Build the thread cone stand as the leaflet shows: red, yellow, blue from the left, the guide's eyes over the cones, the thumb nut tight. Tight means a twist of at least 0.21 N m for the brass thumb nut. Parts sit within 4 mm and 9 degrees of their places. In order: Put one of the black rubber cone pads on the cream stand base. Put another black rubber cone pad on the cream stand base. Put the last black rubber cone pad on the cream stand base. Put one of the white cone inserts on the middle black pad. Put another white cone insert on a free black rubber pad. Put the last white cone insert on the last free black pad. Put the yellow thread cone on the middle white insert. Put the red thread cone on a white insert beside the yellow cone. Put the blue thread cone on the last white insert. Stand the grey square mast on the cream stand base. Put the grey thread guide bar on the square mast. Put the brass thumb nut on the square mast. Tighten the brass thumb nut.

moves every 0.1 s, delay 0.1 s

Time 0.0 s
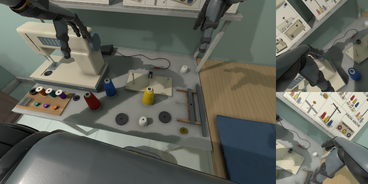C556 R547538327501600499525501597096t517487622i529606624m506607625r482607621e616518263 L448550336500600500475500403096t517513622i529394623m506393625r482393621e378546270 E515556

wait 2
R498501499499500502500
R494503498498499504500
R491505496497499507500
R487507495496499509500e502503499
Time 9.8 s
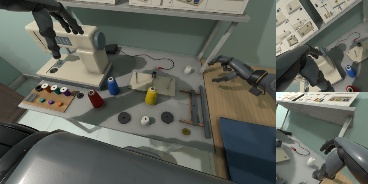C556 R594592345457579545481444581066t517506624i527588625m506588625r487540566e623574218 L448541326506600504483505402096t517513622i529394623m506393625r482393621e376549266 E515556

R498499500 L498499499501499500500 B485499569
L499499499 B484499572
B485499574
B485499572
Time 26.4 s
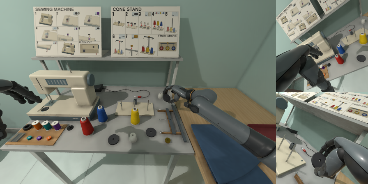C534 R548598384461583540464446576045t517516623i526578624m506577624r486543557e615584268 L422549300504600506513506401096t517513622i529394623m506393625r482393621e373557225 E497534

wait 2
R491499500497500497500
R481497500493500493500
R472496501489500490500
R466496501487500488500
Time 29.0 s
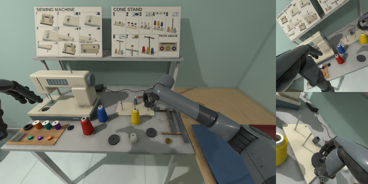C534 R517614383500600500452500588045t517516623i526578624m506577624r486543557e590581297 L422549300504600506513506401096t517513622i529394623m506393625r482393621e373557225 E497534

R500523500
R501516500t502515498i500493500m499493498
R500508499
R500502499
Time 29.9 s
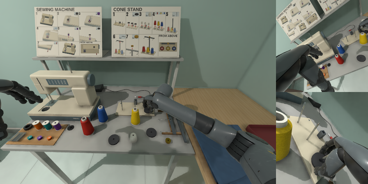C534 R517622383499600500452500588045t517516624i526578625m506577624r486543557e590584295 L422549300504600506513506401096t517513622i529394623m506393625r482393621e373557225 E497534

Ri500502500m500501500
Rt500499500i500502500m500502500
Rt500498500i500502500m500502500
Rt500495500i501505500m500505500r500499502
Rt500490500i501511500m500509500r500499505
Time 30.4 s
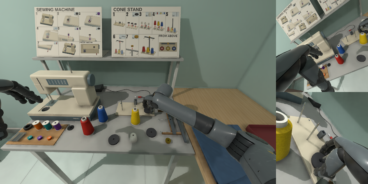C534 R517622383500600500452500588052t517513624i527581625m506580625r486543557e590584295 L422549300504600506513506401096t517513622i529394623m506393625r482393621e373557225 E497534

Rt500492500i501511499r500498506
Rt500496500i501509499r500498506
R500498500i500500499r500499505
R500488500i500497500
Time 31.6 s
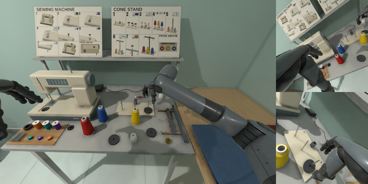C534 R518595375500600500452500588068t517505624i527589624m506589625r487540567e597574295 L422549300504600506513506401096t517513622i529394623m506393625r482393621e373557224 E497534

R502505449499498499500
R501516451499494499500e524505476
R501526456499491500500
R502536464499488500500
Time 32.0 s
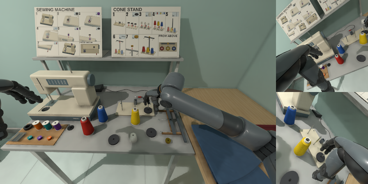C534 R519599354500600501447500585068t517505624i527589624m506589625r487540567e607577285 L422549300504600506513506401096t517513622i529394623m506393625r482393621e373557225 E497534

R502542471499486500500
R501538479499488500500
R500529485499491500500
R500516492499494500500
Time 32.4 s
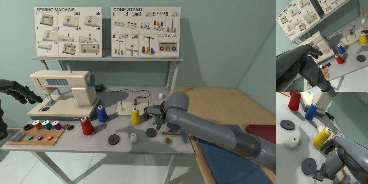C534 R519616342500600500432500573068t517505624i527589624m506589625r487540567e611581277 L422549300504600506513506401096t517513622i529394623m506393625r482393621e373557225 E497534

hold
R500500500500500500500
hold
hold
R499507500
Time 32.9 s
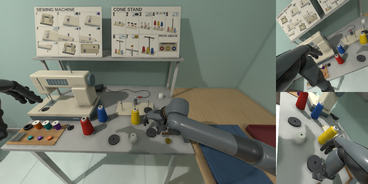C534 R519617342500600500431500572068t517505624i527589624m506589625r487540567e611582276 L422549300504600506513506401096t517513622i529394623m506393625r482393621e373557225 E497534

R499515500
R499519500
R500517500
R500510499
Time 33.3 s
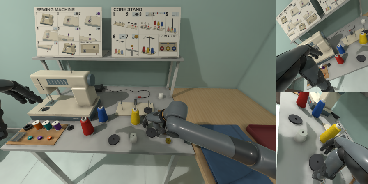C534 R519623342500600499431501572068t517505624i527589624m506589625r487540567e611585275 L422549300504600506513506401096t517513622i529394623m506393625r482393621e373557225 E497534

hold
R500501500
hold
Rt500502500i500496500m500497500
Rt500508500i499490500m500492500
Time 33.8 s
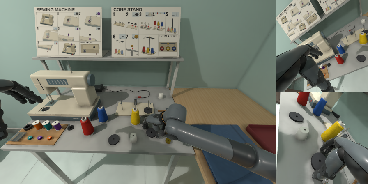C534 R519625342500600500431500572067t517505624i527589624m506589624r487540567e611585275 L422549300504600506513506401096t517513622i529394623m506393625r482393621e373557225 E497534

Rt500511500i499487500m500488500
Rt500511500i499494500m500489500
Rt500498500i500501500m500495500
Rt500501500i500498500m500499500
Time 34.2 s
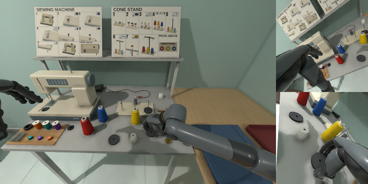C534 R519625342500600500431500572053t517510624i527580624m506579625r487540567e611585275 L422549300504600506513506401096t517513622i529394623m506393625r482393621e373557225 E497534

Rt500508499i500495500m500497499r500500498
Rt501516499i499492500m500495499r500500497
R500499499t501516498m500494498r500500497
R500493499t501516498i499490499m500491498r500500497
R500483500t501516498i499489499r500500497
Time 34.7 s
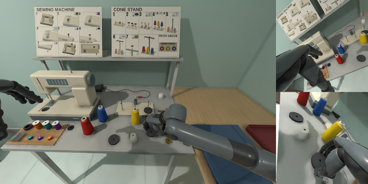C534 R519624341500600499431501572048t517514624i526578625m506578624r487540563e611585275 L422549300504600506513506401096t517513622i529394623m506393625r482393621e373557225 E497534

R500468501m500491499r500500497
R500455501r500500497
R499449502
R496448506i499492499r500501497
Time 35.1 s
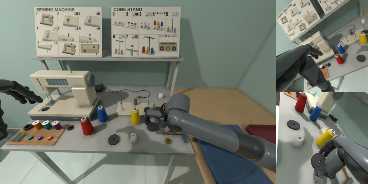C534 R519607342500600500431500572045t517514624i526576625m506576624r487540559e611578279 L422549300504600506513506401096t517513622i529394623m506393625r482393621e373557225 E497534

R490455518
R483465530
R477478540i500493499m500494499r500501499
R475490545
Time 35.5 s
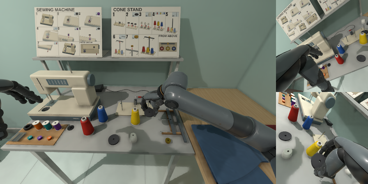C534 R512591354501600499431501572045t517514624i526576625m506576624r487541557e602573292 L422549300504600506513506401096t517513622i529394623m506393625r482393621e373557225 E497534

R474497547
R474500547
R473502547501500501500t502514498i500494499m500495499r500501500
R475505545
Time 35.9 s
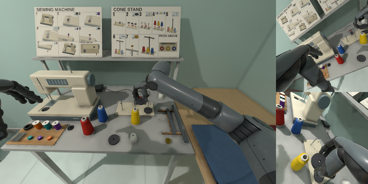C534 R501591374500600498430501572045t517514624i526576625m506576625r487542557e585570304 L422549300504600506513506401096t517513622i529394623m506393625r482393621e373557225 E497534

R482512534
R490516520
R496512509
hold
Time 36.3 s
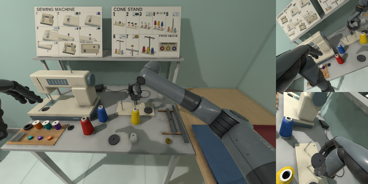C534 R495596384500600499430501572045t517514624i526576625m506576625r486543557e576570307 L422549300504600506513506401096t517513622i529394623m506393625r482393621e373557224 E497534

hold
hold
R500506500
R500511500
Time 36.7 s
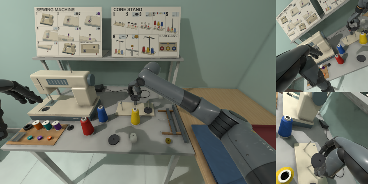C534 R495597384500600500431500572045t517514624i526576625m506576625r486543557e576570307 L422549300504600506513506401096t517513622i529394623m506393625r482393621e373557225 E497534

R500512500
R500511500
R500516500e502504498
R500523500
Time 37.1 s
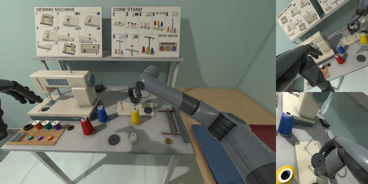C534 R495602384500600500431500572045t517514624i526576625m506576625r486543557e576573306 L422549300504600506513506401096t517513622i529394623m506393625r482393621e373557225 E497534

R501528500t500513498
R501531499
R500530500
R500529500
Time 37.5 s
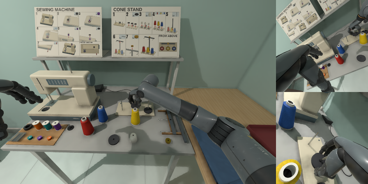C534 R495616384500600500431500572045t516515623i526576625m506576625r486543557e576578304 L422549300504600506513506401096t517513622i529394623m506393625r482393621e373557224 E497534

R500522499
R501515499
R501507500
hold
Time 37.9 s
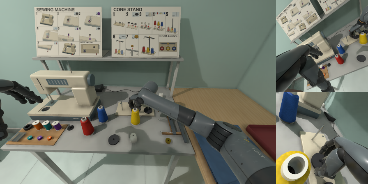C534 R495622384500600500431500572045t516515623i526576625m506576625r486543557e576581303 L422549300504600506513506401096t517513622i529394623m506393625r482393621e373557225 E497534

hold
Rt502510499i500495499m500495499
Rt501503500i500498500m500498500
R500500500t500499500i500501500m500501500
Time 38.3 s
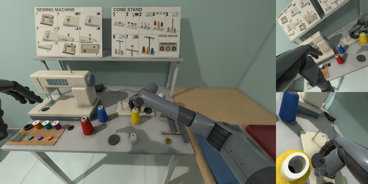C534 R495622384500600500431500572046t517514624i526577625m506576625r486543557e576581303 L422549300504600506513506401096t517513622i529394623m506393625r482393621e373557225 E497534

Rt499499500i500501500
Rt499499500i500502500m500502500
Rt500498500i500502500m500503500
Rt500495500i501506500m500507500r500499501
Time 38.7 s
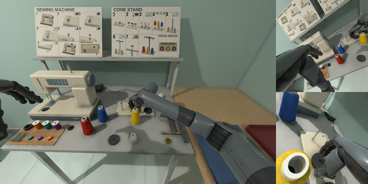C534 R495622384500600500431500572052t516511624i527580625m506579625r486543557e576581303 L422549300504600506513506401096t517513622i529394623m506393625r482393621e373557225 E497534

Rt500490500i501511500m500513500r500499505
Rt500493500i501509500m500513500r500497506
Rt501497500i500504500m500511499r500498506
R500498500r500499505
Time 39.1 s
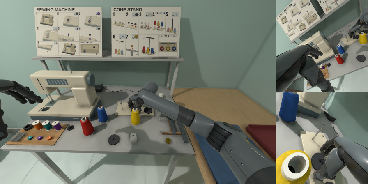C534 R495622384500600500431500572070t516504624i527589625m506592625r487540563e576581303 L422549300504600506513506401096t517513622i529394623m506393625r482393621e373557225 E497534

R500488500m500500499
R500474500m500496501r500500502
R500462500m500495501
R499454499r500500501
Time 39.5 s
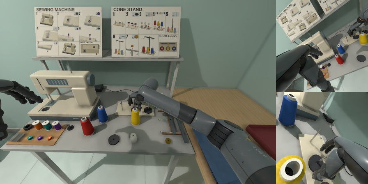C534 R495612384500600500431500572069t517504624i527589625m506591625r487540566e576577305 L422549300504600506513506401096t517513622i529394623m506393625r482393621e373557224 E497534

R497451496e502477507
R495453490
R488463476
R480476462500501500500
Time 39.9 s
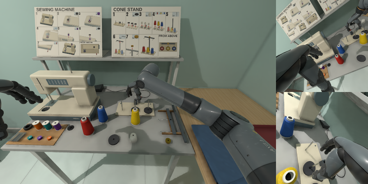C534 R492593378500600500431500572068t517504624i527589625m506590625r487540567e577570307 L422549300504600506513506401096t517513622i529394623m506393625r482393621e373557224 E497534

R477492455500503500500
R476506453500504500500
R477519455499506500500
R478526458499507500500
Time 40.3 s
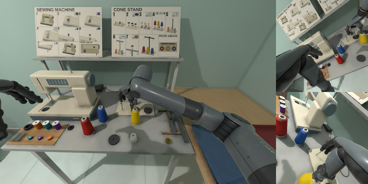C534 R482594359500600500435500576068t517504624i527589625m506590625r487540567e578574305 L422549300504600506513506401096t517513622i529394623m506393625r482393621e373557225 E497534

R479531459500508499500
R479533460500508499500
R479533461500508500500
R480532462500508500500e487519495
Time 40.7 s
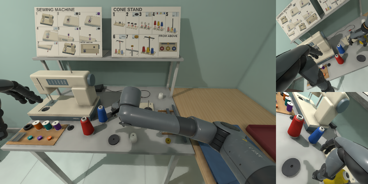C534 R474608342500600500445500584068t517504624i527589625m506590625r487540567e574583303 L422549300504600506513506401096t517513622i529394623m506393625r482393621e373557225 E497534

R484528468500507500500e488515496
R488521476500505500500
R494511487
hold
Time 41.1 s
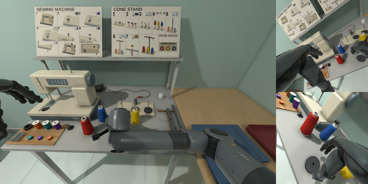C534 R468617331500600500452500588068t517504624i527589625m506590625r487540567e570588301 L422549300504600506513506401096t517513622i529394623m506393625r482393621e373557225 E497534

R500500500
hold
R500501500
R500508500
R500515499
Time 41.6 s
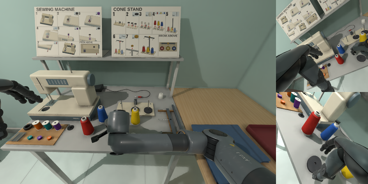C534 R468618331500600500452500587068t517504624i527589625m506590625r487540567e570589301 L422549300504600506513506401096t517513622i529394623m506393625r482393621e373557225 E497534

R500519499
R500518499
R501511500
hold
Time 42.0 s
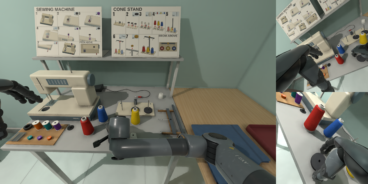C534 R468625331500600500452500587068t517504624i527589625m506589625r487540567e570591299 L422549300504600506513506401096t517513622i529394623m506393625r482393621e373557225 E497534

hold
R500501500499501500500t500505500i500496500m500494500
Rt500511500i499490500m500488500
Rt500511500i499489500m500488500
